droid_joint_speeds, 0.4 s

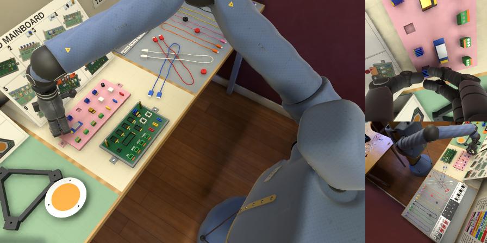R joints 125 1 -124 81 -49 35 19, 855 188 768, 10 17 -98, -93 36 -3, 2, tips 0 -16 159, 15 12 161, -15 4 158. Torso joints 321. Base. Camera 233 352 1618, 27 -44 -85, -83 -56 3

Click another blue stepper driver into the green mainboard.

[0.01, 0.00, 0.00, 0.00, -0.01, 0.01, 0.00, 1.00, 0.000, -0.008, 0.005, 0.000, 0.003, 0.002, 0.000, 0.005, 0.002, 0.000, 0.000, 0.000, 0.000]
